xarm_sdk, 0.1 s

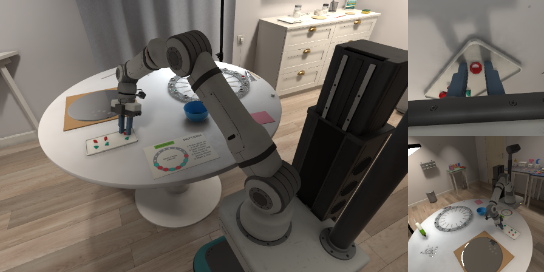R 362 -525 19, 30 26 -92, -67 75 -1, 24. Base. Camera 376 273 557, -33 -72 -62, -90 43 -2
arm.set_servo_cartesian([362.1, -524.8, 19.0, -179.7, 23.7, -138.2])
arm.set_gripper_position(184)
base.move(0.0, 0.0, 0.0)

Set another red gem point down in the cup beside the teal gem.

arm.set_servo_cartesian([362.2, -524.8, 19.8, -179.7, 23.7, -138.2])
arm.set_gripper_position(114)
base.move(0.2, 0.0, 0.0)
